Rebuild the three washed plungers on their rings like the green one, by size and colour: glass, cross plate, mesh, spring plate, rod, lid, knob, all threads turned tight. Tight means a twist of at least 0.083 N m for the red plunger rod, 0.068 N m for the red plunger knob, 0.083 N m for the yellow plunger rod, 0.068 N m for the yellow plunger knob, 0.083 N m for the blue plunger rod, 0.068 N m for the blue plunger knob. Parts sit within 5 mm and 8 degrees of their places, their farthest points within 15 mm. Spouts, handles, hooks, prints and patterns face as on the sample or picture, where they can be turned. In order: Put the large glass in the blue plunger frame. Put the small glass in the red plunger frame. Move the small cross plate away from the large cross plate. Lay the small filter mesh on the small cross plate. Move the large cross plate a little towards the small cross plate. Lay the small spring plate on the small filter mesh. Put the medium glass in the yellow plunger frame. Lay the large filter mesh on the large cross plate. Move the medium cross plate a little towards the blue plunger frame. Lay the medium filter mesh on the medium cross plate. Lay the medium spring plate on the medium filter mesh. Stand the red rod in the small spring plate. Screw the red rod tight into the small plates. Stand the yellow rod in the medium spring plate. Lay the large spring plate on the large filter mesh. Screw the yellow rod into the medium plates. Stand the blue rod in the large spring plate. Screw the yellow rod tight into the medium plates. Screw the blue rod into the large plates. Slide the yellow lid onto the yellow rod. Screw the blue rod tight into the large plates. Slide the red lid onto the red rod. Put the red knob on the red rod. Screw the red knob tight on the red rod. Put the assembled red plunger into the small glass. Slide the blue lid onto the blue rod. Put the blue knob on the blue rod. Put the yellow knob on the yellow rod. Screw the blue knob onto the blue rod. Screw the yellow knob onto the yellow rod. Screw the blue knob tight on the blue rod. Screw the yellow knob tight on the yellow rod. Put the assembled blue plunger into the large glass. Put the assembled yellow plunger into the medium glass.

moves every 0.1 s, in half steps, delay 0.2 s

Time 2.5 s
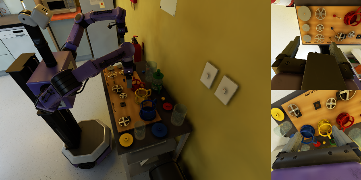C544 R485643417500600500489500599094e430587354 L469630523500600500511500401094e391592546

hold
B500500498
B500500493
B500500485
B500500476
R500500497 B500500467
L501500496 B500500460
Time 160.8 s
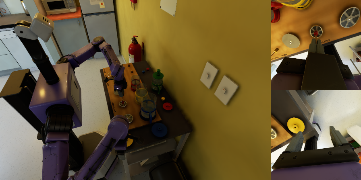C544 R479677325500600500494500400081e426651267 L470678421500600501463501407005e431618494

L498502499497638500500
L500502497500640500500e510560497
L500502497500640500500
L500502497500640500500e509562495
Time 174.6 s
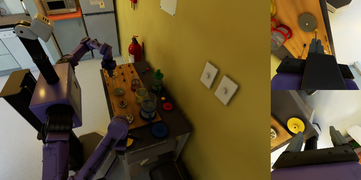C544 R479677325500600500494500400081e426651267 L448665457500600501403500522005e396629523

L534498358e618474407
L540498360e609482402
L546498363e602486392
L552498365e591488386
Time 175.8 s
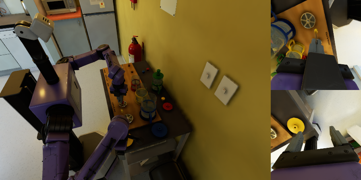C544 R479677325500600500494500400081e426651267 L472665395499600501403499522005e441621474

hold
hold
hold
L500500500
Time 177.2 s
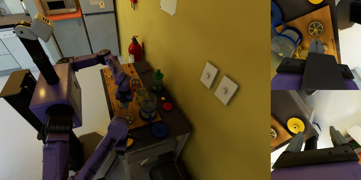C544 R479677325500600500494500400081e426652267 L480669387500600500403500522005e444624462

hold
hold
hold
L500502500500500500510
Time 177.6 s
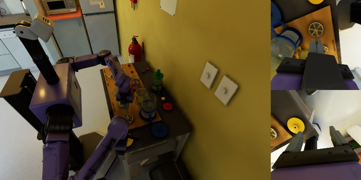C544 R479677325500600500494500400081e426652267 L480671387500600500403500522005e444625462

hold
hold
hold
hold
hold
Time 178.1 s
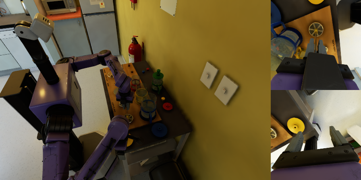C544 R479677325500600500494500400081e426652267 L480671387500600500403500522015e444626462

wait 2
L500492500
L500478500
L500450503e496478499
L498418506e492454494
L490408528500496500540e488446516
L479420565500492500540e479448558
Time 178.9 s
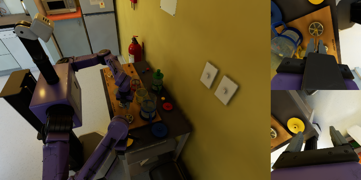C544 R479677325500600500494500400081e426652267 L480668387500600500403500522015e444624462

L467452602500486500540e472468603
L460486627500484500539e466488626
L457510640500482500500e457506637
L456524642502482501500e448514635
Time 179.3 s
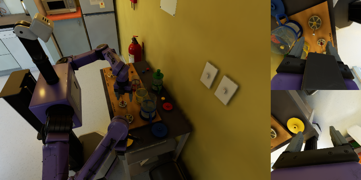C544 R479677325500600500494500400081e426651268 L478655394500600500402500519070e441616469

L455530640500482503500e438522632
L455534640500484503500e429526625
L455540640500484503500e421532618
L456544639502484501500e413534609
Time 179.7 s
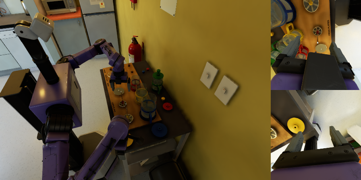C544 R479677325500600500494500400081e426651268 L471657416501600500400501509093e433618490

L454548637502482501500e405542603
L456550636502482501500
L456550636502482501500
L456550636502484501500
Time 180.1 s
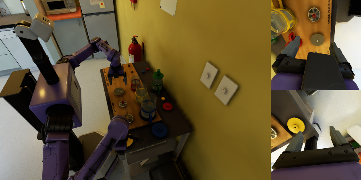C544 R479677325500600500494500400081e426652268 L464664438501600500400501500093e420623508

L456552636502484501500e378544564
L456552636502484501500
L456552636500482503500
L457550637502482501500
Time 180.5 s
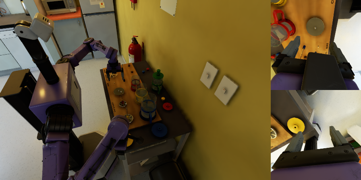C544 R479677325500600500494500400081e426651268 L456671459501600500400501491093e401630521

L457550637502482501500
L456550636502484501500
L456552632502484501500
L460556624502484501500
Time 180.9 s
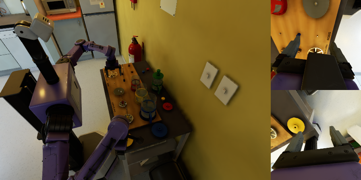C544 R479677325500600500494500400081e426651268 L449679481500600500402500481093e380635527

L468554605502486501500
L476548578
L485534547
L493520522501498498500
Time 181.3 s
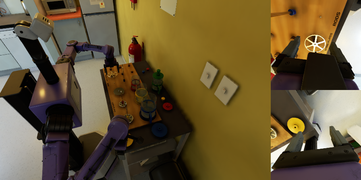C544 R479677325500600500494500400081e426651268 L443688500500600500404500473093e363636527

hold
L499502502
hold
hold
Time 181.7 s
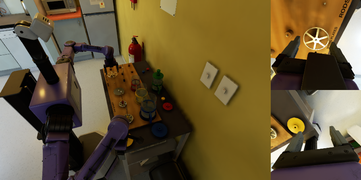C544 R479677325500600500494500400081e426651267 L441692506500600500404500471093e359637526

R501490508500496500460e507480498 L500510500
R501476521500492500460e520462498 L498522499
R501460550500480500460e541428500 L498532499
R502448578500468500480e562396509 L500534500
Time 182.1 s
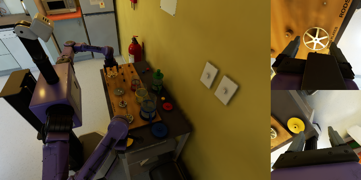C544 R479676326500600500495500400056e426651267 L440693506500600500404500471093e359637526

R505444603500458500500 L500524500
R506446617500452500500 L502512501500500500492
R504450623502450501500
R503452625503450500500
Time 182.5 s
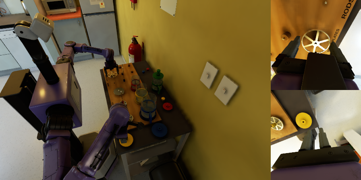C544 R479668338500600499512499401022e434637268 L440698506500600500404500471091e359637526

R504452626503450500500
R504452626503450500500
R506454627503448500500
R504460626503448500500
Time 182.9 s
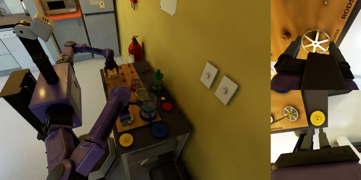C544 R480661357500600499538499407022e446615278 L440698506500600500404500471088e359637526

R505472622503450500500
R504488613502454501500
R503504592502462501500
R503514567503472500500
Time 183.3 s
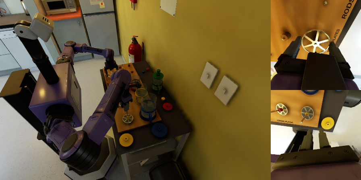C544 R480655376500600499562499421022e456601294 L440698506500600500404500471088e359637526

R501514537
hold
hold
R502500501500500500500
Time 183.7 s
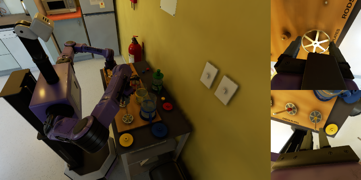C544 R480656387500600500573500432022e461598305 L440698506500600500404500471088e359637526

hold
hold
hold
hold
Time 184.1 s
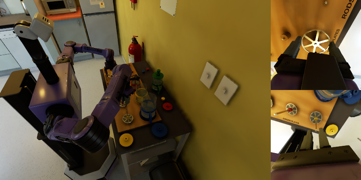C544 R480656387500600500573500432022e462598306 L440698506500600500404500471088e359637526

R500514500 L500488500
R501530498 L501474496
R501554498 L508456473
R501568498 L518448445
R500568500 L531456410
R500558500e512518502 L540472383e592506507
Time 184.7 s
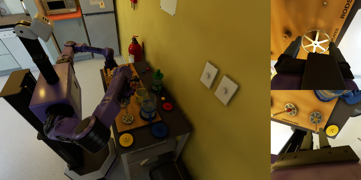C544 R480660387500600500573500432022e463599306 L441695506500600500404500471088e359637526

R500536500e510518500 L546488368
R500518500500500500478 L547500361
L548506359
L545510360
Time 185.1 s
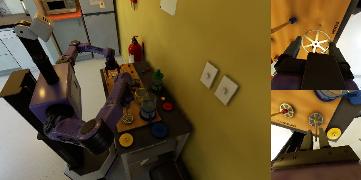C544 R480670387500600500573500432022e465603306 L446689490500600501404500471088e372637527

L544518364e631512464
R501502498500504500500 L540526376
R501502498500524500500 L532530403
R500502500500550500500 L524528432
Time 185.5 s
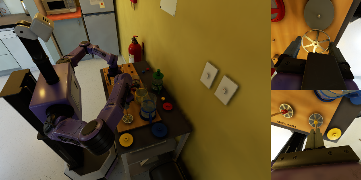C544 R480670387500600500573500432005e465604306 L454690468500600501404500471088e393638524

R500502500500584500500 L514518463
R500502500500610500500
R500502500500626500500
R500502500500632500500
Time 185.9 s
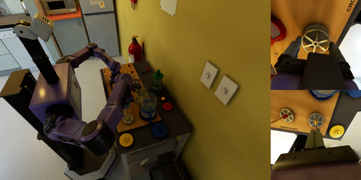C544 R480671387500600500557500418005e465604306 L459695455500600501404500471088e406640519

R500502500500634500500
R500502500500634500500 L500500500
R500502500500636500500
R500502500500636500500
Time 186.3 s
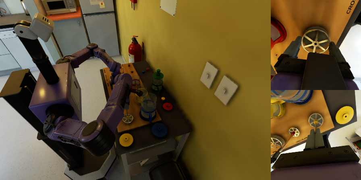C544 R480671387500600500491500400005e465604305 L459695454500600500404500471088e406640519

R500502500500636500500
R500502500500634500500
R500502500500634500500
R500502500500632500500
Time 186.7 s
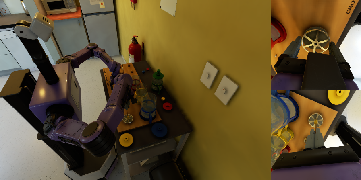C544 R480671387500600500426500432005e466605305 L459695454500600500404500471088e406640519

R500502500500620500500
R500502500500600500500
R500502500500566500500
hold
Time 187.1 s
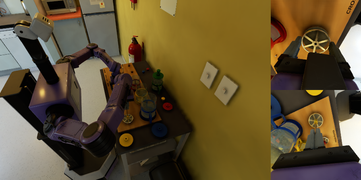C544 R480671387500600500400500497005e466606305 L459695454500600500404500471088e406640519

hold
hold
hold
R502502501500500500510 L500506500
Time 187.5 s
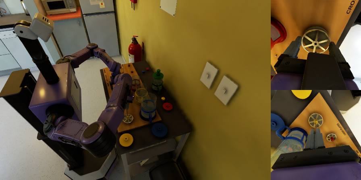C544 R480671387500600500403500525005e466606305 L459695454500600500404500471088e406640519

R502502501500496500500 L500512500
R502502501500474500500 L500518500
R500500500500444500500 L500520500
R500498500500410500500 L500520500
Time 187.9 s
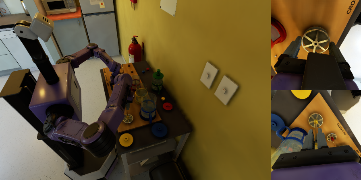C544 R480671387500600500403500526015e466606305 L459696454500600500404500471088e406640519

R498498499500382500500 L500518500
R500500500500366500500 L500512500
R500500500500360500500
R500500500500358500500
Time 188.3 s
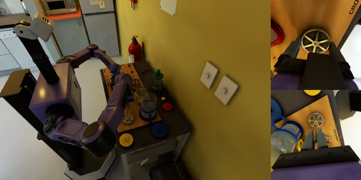C544 R480671387500600500401500486015e466605305 L459699454500600500404500471088e406642519

R500500500500358500500
R500500500500356500500
R500500500500356500500
R500500500500356500500
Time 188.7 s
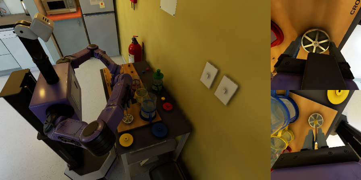C544 R480671387500600500439500421015e466605305 L459700454500600500404500471088e406642519

R500500500500356500500
R500500500500358500500
R500500500502358501500
R500498500502358501500
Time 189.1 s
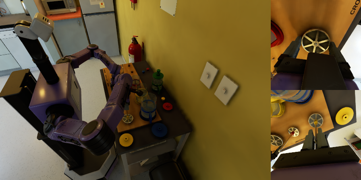C544 R480671387500600500513500401015e465604306 L459700454500600500404500471088e406642519

R500498500502356501500
R498498499500356500500 L500500500
R498500499500356500500
R498500499500356500500
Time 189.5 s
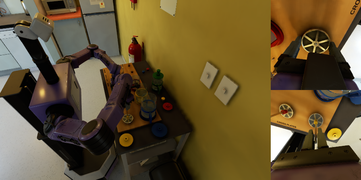C544 R480671387500600500579500439015e465603306 L459700454500600500404500471088e406642519

R500500500500356500500
R500500500500358500500
R500500500500358500500
R500500500502358501500
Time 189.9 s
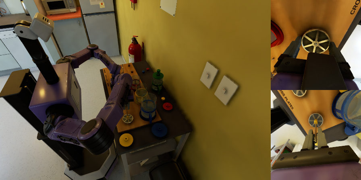C544 R480671387500600500599500513015e465603306 L459700454500600500404500471088e406642519

R500500500502356501500
R500500500500356500500
R500500500500356500500
R500500500500356500500
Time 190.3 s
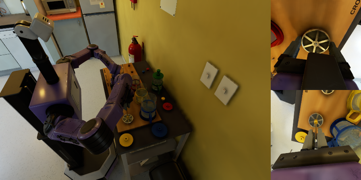C544 R480671387500600500561500579015e465602306 L459700454500600500404500471088e406642519

R500500500500360500500
R500500500500374500500
R500500500500396500500
R500500500500432500500
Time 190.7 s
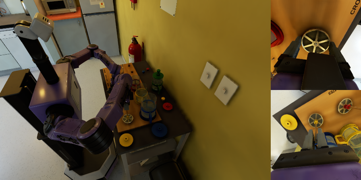C544 R480671387500600500487500599015e464602306 L459700454500600500404500471088e406642519

R500500500500464500500
hold
hold
hold
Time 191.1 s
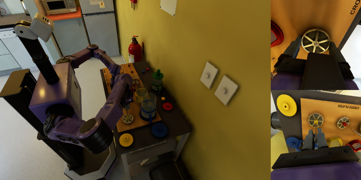C544 R480671387500600500444500583015e464602306 L459700454500600500404500471088e406642519

hold
R499498502500500500485 L500500500500500500506
hold
hold
R500500500
